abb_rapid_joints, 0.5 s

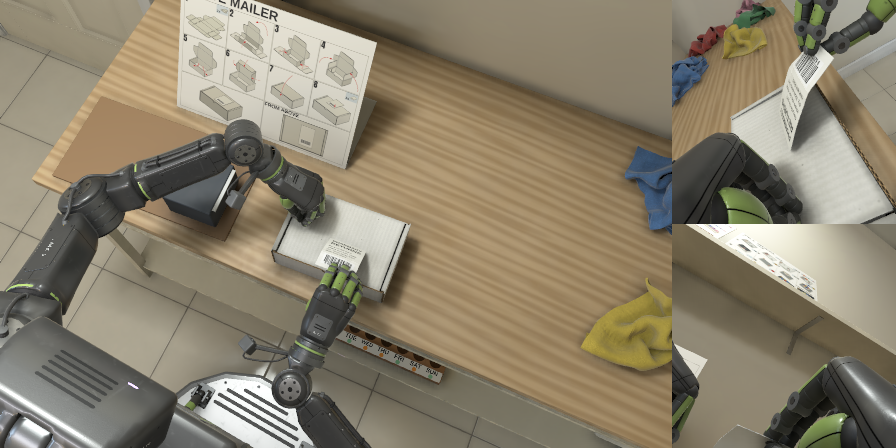R joints 11 37 -61 129 106 65 -84, 433 -97 963, 91 15 -38, 40 -12 91, 0, tips 16 34 123, 22 45 123, 4 47 125, -13 47 121, -28 49 109. L joints 61 23 -58 78 86 -72 -33, 513 23 891, -10 -6 -99, -21 98 -4, 0, tips 15 -41 124, 21 -51 126, 4 -50 124, -12 -51 122, -28 -53 109. Torso joints 408. Base. Camera 126 -263 2058, 32 18 -93, 48 -88 0
T_ROB_R: MoveAbsJ [11.2,37.1,-61.0,129.0,106.3,65.1,-83.9], vmax, fine, tool0;
T_ROB_R: g_MoveTo 0.0;
T_ROB_R: Set_thumb [15.9,33.9,123.0];
T_ROB_R: Set_index [21.5,44.6,123.4];
T_ROB_R: Set_middle [4.2,47.2,125.2];
T_ROB_R: Set_ring [-12.9,46.7,121.2];
T_ROB_R: Set_little [-27.9,49.5,109.3];
T_ROB_L: MoveAbsJ [60.5,23.2,-57.5,78.4,85.6,-72.1,-33.4], vmax, fine, tool0;
T_ROB_L: g_MoveTo 0.0;
T_ROB_L: Set_thumb [14.6,-40.7,124.1];
T_ROB_L: Set_index [21.1,-51.1,125.5];
T_ROB_L: Set_middle [4.4,-49.7,124.3];
T_ROB_L: Set_ring [-12.2,-50.9,121.6];
T_ROB_L: Set_little [-27.7,-53.1,109.0];
Set_torso [408.3];
Set_base [0.0,0.0,0.0];

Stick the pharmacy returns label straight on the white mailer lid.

T_ROB_R: MoveAbsJ [16.3,27.5,-58.0,122.7,111.7,65.8,-81.8], vmax, fine, tool0;
T_ROB_R: Set_thumb [15.9,42.4,120.7];
T_ROB_R: Set_index [20.2,38.7,120.6];
T_ROB_R: Set_middle [4.7,43.3,123.0];
T_ROB_R: Set_ring [-12.9,46.6,121.2];
T_ROB_L: MoveAbsJ [60.4,23.2,-57.6,78.3,85.5,-72.2,-33.3], vmax, fine, tool0;
T_ROB_L: Set_thumb [15.4,-43.4,123.2];
T_ROB_L: Set_index [20.9,-47.6,124.6];
T_ROB_L: Set_middle [4.4,-50.0,124.9];
T_ROB_L: Set_ring [-12.2,-51.1,121.7];
T_ROB_L: Set_little [-27.6,-52.4,109.0];
Set_base [-0.1,-0.1,0.0];
